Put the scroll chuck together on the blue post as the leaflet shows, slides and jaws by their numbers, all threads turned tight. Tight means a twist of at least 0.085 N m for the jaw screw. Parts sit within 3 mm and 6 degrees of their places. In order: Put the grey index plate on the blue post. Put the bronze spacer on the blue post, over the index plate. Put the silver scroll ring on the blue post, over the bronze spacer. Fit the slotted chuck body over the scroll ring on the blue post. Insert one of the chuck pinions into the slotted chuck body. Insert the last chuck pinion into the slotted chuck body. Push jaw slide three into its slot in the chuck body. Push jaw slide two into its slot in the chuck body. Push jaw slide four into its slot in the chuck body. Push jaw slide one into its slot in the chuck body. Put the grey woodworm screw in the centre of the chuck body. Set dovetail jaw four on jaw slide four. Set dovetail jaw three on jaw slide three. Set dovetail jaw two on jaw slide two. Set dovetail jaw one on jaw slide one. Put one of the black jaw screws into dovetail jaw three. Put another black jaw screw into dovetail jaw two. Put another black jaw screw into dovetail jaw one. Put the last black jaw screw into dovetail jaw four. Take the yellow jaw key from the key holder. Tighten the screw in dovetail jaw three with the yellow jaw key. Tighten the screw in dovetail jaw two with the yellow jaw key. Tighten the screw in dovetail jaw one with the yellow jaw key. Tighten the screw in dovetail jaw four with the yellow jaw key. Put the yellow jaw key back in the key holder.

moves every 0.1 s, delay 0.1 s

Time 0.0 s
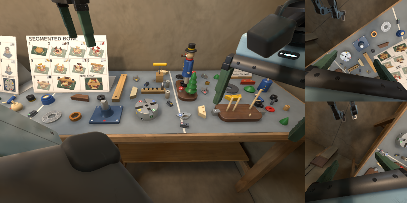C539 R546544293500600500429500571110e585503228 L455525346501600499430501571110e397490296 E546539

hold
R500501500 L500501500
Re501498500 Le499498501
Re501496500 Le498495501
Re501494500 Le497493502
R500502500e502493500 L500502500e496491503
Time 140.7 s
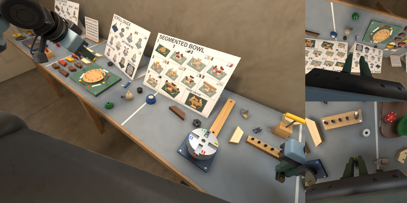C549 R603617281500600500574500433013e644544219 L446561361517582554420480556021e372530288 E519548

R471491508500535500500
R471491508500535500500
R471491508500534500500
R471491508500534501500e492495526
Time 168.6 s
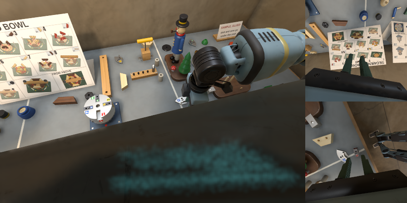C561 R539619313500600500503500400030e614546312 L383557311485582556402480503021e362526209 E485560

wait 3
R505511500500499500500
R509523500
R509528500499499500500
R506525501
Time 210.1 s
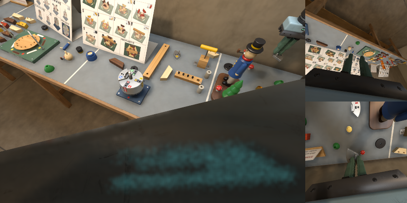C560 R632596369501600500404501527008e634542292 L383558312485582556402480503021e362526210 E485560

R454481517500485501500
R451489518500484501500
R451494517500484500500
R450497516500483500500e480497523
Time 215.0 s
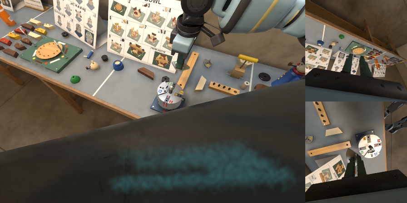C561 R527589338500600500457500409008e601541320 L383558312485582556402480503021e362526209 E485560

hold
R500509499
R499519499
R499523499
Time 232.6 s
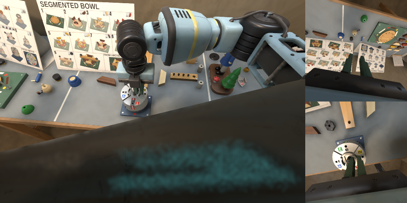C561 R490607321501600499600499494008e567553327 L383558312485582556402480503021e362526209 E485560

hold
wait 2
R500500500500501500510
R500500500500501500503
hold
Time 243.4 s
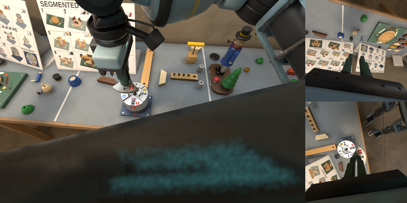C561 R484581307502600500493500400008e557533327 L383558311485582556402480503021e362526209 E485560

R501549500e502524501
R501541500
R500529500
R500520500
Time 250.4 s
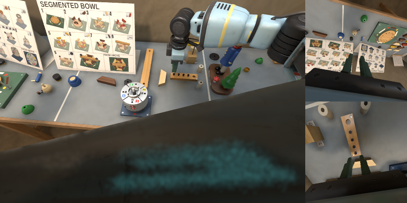C561 R528620364500600500493500400022e592552323 L383558312485582556402480503021e362526209 E485560

R502508500
R503517501
R504521501
R502518500
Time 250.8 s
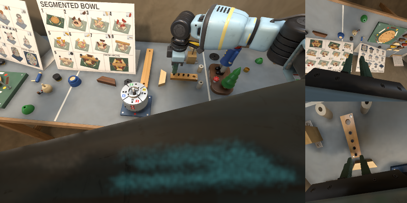C561 R529625364500600500493500400022e592555323 L383558312485582556402480503021e362526209 E485560

R501513500
R500510500
R500505500
hold
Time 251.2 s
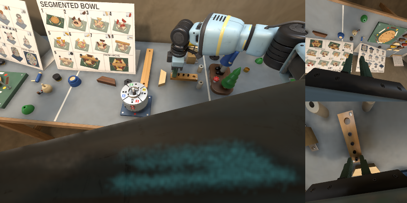C561 R530631364500600500493500400022e591557322 L383558312485582556402480503021e362526209 E485560

hold
R500500500500501499478
hold
R499500500500500500500
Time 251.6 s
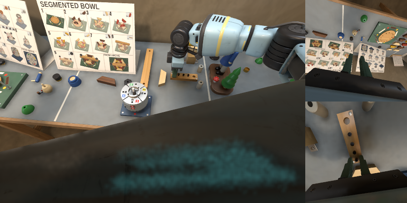C561 R530631364501600500492500400009e591557323 L383558312485581556402480503021e362526209 E485560

hold
hold
R500500500
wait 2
R500487500
R498474498e504485502
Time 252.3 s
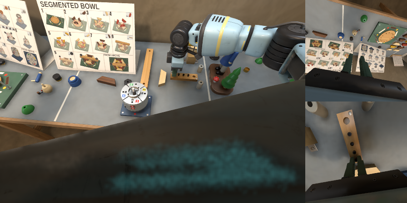C561 R529629364501600500492500400009e591556322 L383558312485582556402480503021e362526209 E485560

R489467492e500482503
R480469484
R470472479
R465480474
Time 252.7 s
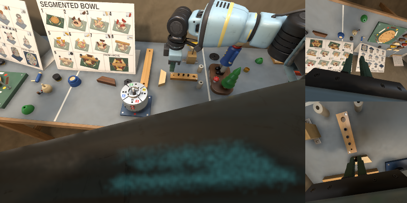C560 R522615358501600500492500400009e589550324 L383558312485581556402480503021e362526209 E485560

R462482473
R462482473e476491507
R462482472e474490506
R463482472e472492505
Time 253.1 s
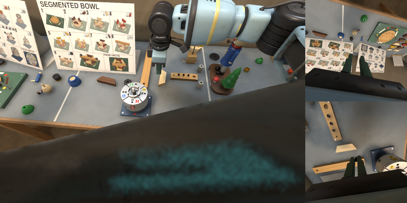C561 R505608346501600500492500400009e579546327 L383558312485582556402480503021e362526209 E485560

R463482473e471492504
R465484474
R469487478
R474492482
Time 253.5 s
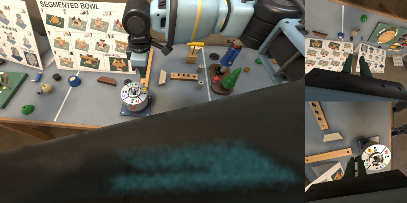C561 R490601335501600500492500400009e567543328 L383558312485582556402480503021e362526209 E485560

R484500488
R494507495
R499507499
R500503500
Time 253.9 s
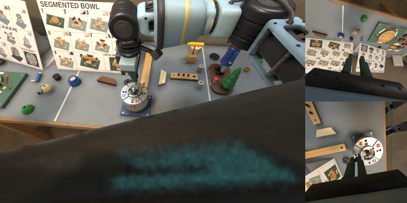C561 R486602332501600500492500400009e562545328 L383558312485582556402480503021e362526209 E485560

hold
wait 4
R500501500
R500503500
R501505501
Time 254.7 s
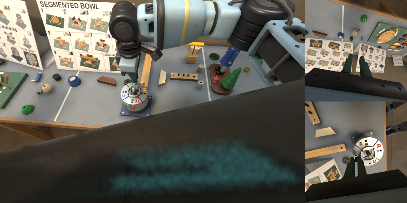C561 R486603332501600500492500400009e562545328 L383558312485582556402480503021e362526209 E485560

R501506501
R500506500
R500505500
R500505500
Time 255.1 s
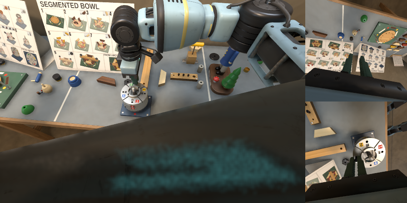C561 R486605332501600500492500400009e563546328 L383558312485582556402480503021e362526209 E485560

R500505500
R500506500
R500506500
R500505500
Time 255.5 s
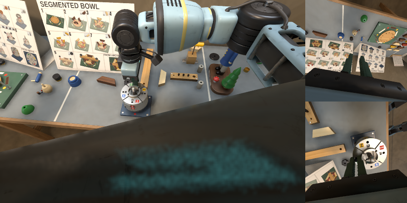C561 R486608332501600500492500400009e563548328 L383558312485582556402480503021e362526209 E485560

R500505500
R500504500
R500500500
hold
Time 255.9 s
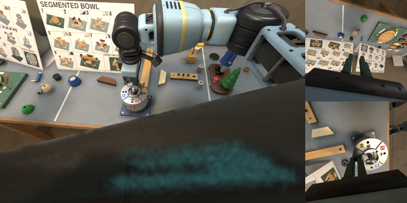C560 R486608332501600500492500400009e562548328 L383558312485582556402480503021e362526210 E485560

hold
hold
hold
hold
R500500500500500500510
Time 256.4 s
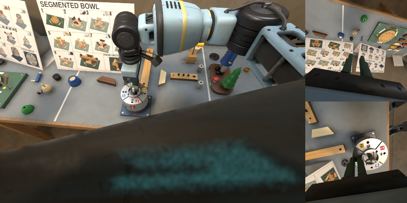C561 R486608332501600500492500400009e562548328 L383558312485582556402480503021e362526209 E485560

R500500500500500500509
hold
hold
hold
hold
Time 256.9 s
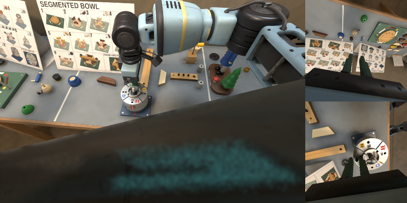C561 R486608332501600501492501400017e562548328 L383558312485582556402480503021e362526209 E485560

R501487499
R505476502
R519479511
R534494521499500500504
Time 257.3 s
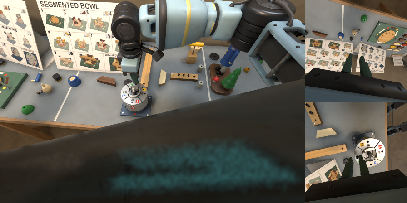C560 R490601334501600501492501400018e566545328 L383558312485581556402480503021e362526209 E485560

R541504527
R543508528e536501496
R543509528e534500494
R542509528e532502493
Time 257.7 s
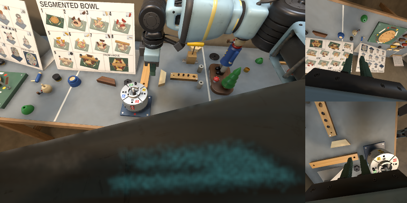C561 R508604346500600499492499400022e582545326 L383558312485582556402480503021e362526209 E485560

R542509527e529503492
R543511527e527504492
R541513527e524504492
R538519524e519507493
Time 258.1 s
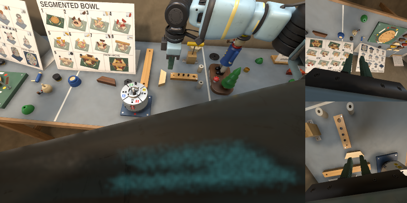C561 R526608358500600499492499400022e594547323 L383558312485582556402480503021e362526209 E485560

R527523517e512509494
R516526510e505510496
R507524505
R502517502
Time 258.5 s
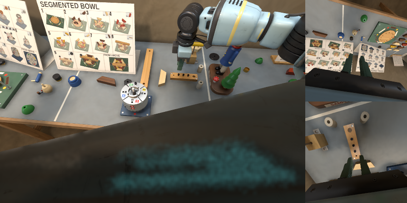C561 R534619363501600499492499400022e597551321 L383558312485581556402480503021e362526209 E485560

R500508500
hold
hold
hold
hold
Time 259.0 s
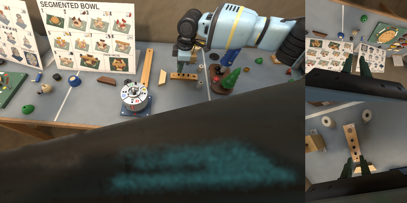C561 R534621363501600500492500400022e597552321 L383558312485582556402480503021e362526209 E485560

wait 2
R501508500
R502516501
R503519500
R502516500
R501513500
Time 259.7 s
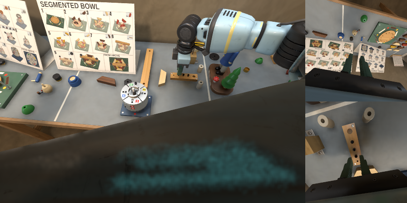C561 R535627363501600499492499400022e596556321 L383558312485582556402480503021e362526209 E485560

R500509500
R499505500
hold
hold
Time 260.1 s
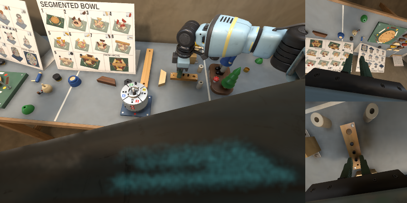C561 R535631364501600500492500400022e596557321 L383558312485582556402480503021e362526209 E485560

hold
R500500500500500500478
hold
hold
hold
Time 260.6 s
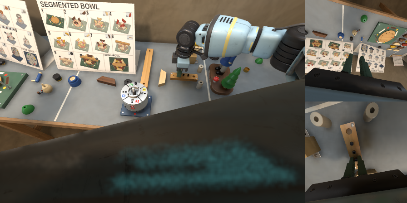C561 R535631364501600500492500400009e596557321 L383558312485582556402480503021e362526209 E485560

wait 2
R500487500
R499474498500498500500
R491467490500489500500
R482469481500480499500e498484504
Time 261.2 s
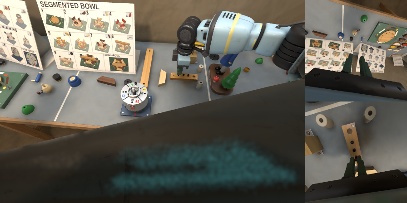C561 R535623363500600500495500400009e597553321 L383558312485581556402480503021e362526209 E485560

R475475474500473499500e494486505
R472482470499468500500e491491505
R471484469499467501500e488493505
R471485469499467500500
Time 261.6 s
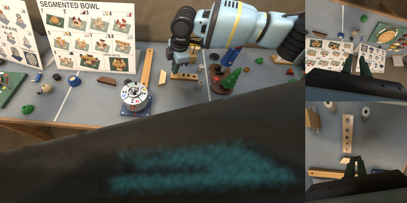C561 R524613351501600500537500407009e594548323 L383558312485582556402480503021e362526209 E485560

R471485469499467500500
R470485469499467500500
R470484469500467501500
R471485469500468501500
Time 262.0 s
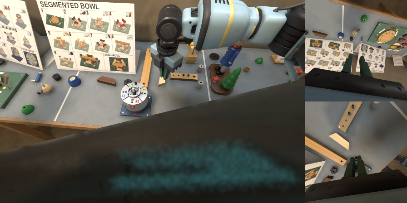C561 R511606338501600499577499436009e585546325 L383558312485582556402480503021e362526209 E485560

R472486470499469500500e475490506
R474487472499471500500
R478490476500475500500
R482494481500480500500
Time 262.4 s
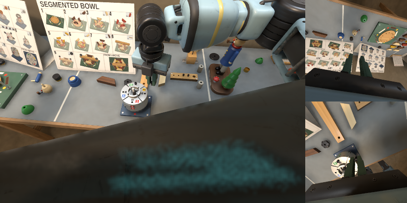C561 R500600325501600499597499477009e575543327 L383558312485582556402480503021e362526209 E485560

R489502489499488500500
R496508495499495500500
R499508499
hold
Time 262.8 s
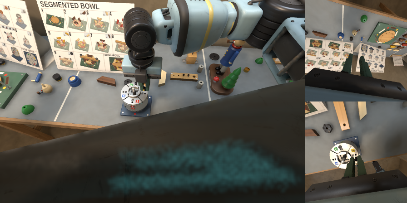C561 R496602320501600499600499492009e572544328 L383558312485582556402480503021e362526209 E485560

hold
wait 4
R500501500
R500503500
R500505500
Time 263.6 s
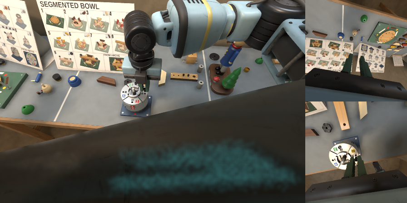C561 R496602321501600499600499492009e572544328 L383558312485582556402480503021e362526209 E485560

R500506500
R499506500
R499505500
R500505500
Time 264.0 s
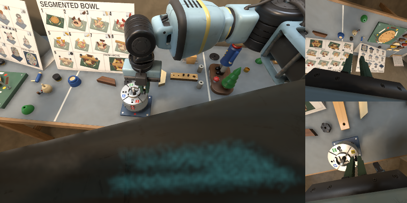C561 R495605320501600498600499492009e571546328 L383558312485582556402480503021e362526209 E485560

R501505500
R501505501
R500505501
R499506500
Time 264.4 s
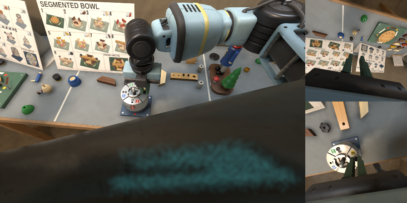C561 R496607321501600499600499492009e571547328 L383558312485582556402480503021e362526209 E485560

R499505499
R500500500
hold
hold
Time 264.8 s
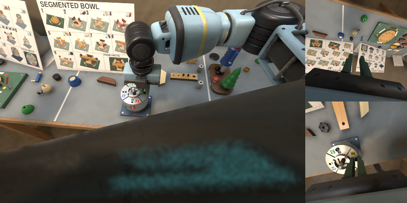C560 R495608320501600499600499492009e571547328 L383558312485582556402480503021e362526209 E485560

hold
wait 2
R500500500500500500510
R500500500500500500509
hold
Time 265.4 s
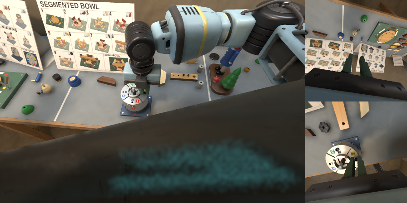C561 R496608320501600499600499492018e572547328 L383558312485581556402480503021e362526209 E485560

hold
hold
hold
R499487501
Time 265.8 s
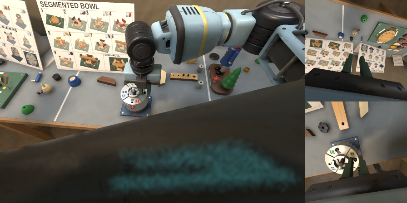C561 R496608320501600499600499492017e571547328 L383558312485582556402480503021e362526209 E485560

R502476504500503501500
R514479514501514501500
R526492524500526500504
R533502530500532500500
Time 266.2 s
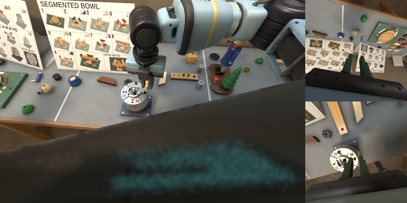C560 R501600326500600499596500472022e578544327 L383558312485581556402480503021e362526209 E485560

R534507531500534500500
R533508531500534500500e529501493
R532507532500533500500e526500492
R533507532501533500500e523501492
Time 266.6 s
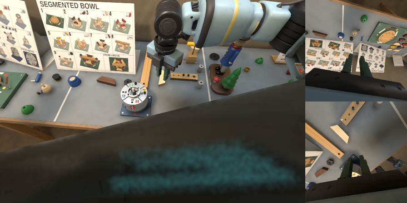C561 R517604342499600499566500425022e591545324 L383557312485581556402480503021e362526209 E485560

R533508531501533500500
R534509531500534500500
R533508532500534500500
R532512530500532499500
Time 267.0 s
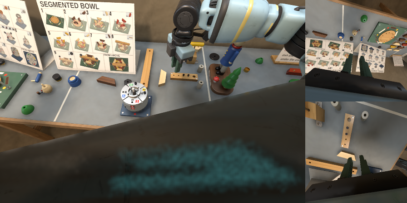C561 R530607354499600500526500404022e599547321 L383558312485581556402480503021e362526209 E485560

R529516527500529499500
R520522520500521500500
R512527512501512500500e501508499
R505524505501505500500
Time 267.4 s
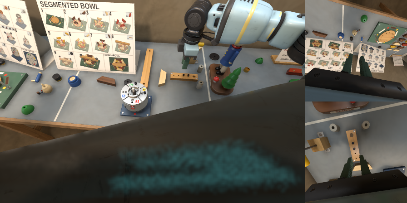C561 R539616363500600500494500400022e602550319 L383558312485582556402480503021e362526209 E485560

R502516502
R500507500500500500500
R500502500
hold
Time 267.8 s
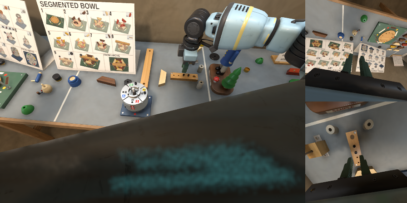C561 R540620363500600500493500400022e601552319 L383557311485582556402480503021e362526209 E485560

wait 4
R502509499
R504517499500500499500
R505520499
R503516500
